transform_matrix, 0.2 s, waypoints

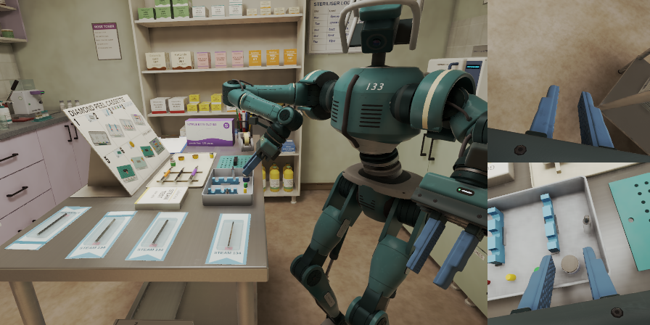R 406 -170 47, 53 -37 -76, -57 -82 0, 34. L 516 436 110, 64 -3 -77, -6 -100 -1, 24. Base. Camera 875 575 367, -50 -81 -32, -85 53 -3
right matrix: 0.626 -0.570 0.532 0.406 -0.437 -0.821 -0.367 -0.170 0.646 -0.003 -0.763 0.047; gripper: 0.034
left matrix: 0.766 -0.058 0.640 0.516 -0.052 -0.998 -0.028 0.436 0.640 -0.012 -0.768 0.110; gripper: 0.024
base: 0.000 0.000 0.000

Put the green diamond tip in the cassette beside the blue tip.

right matrix: 0.627 -0.574 0.527 0.413 -0.439 -0.819 -0.369 -0.197 0.643 0.000 -0.766 0.072
left matrix: 0.766 -0.058 0.640 0.516 -0.052 -0.998 -0.029 0.436 0.641 -0.011 -0.767 0.110
